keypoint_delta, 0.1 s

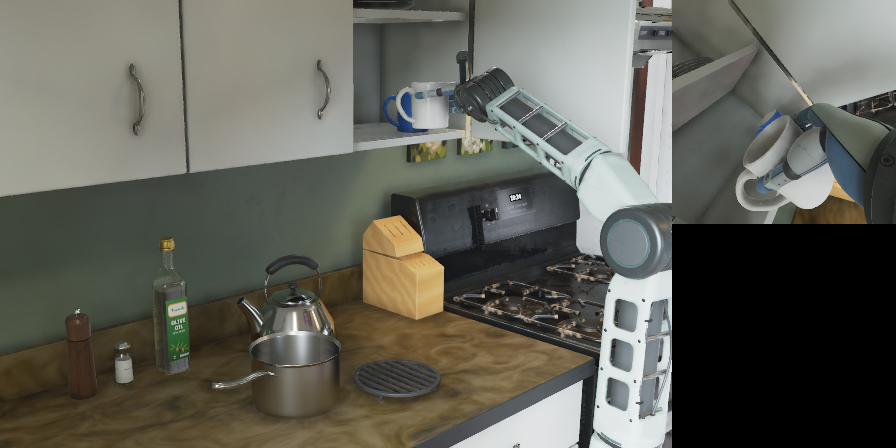R 202 101 1696, -78 12 61, 62 0 79, 72, tips 13 -3 105, 17 82 106, 3 81 105, -11 81 102, -24 78 91. Camera 679, 0 22 98, 100 1 0

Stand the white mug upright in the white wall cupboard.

R495500501510499513491500489t501540498i500483502m501482498r500494501l500498501
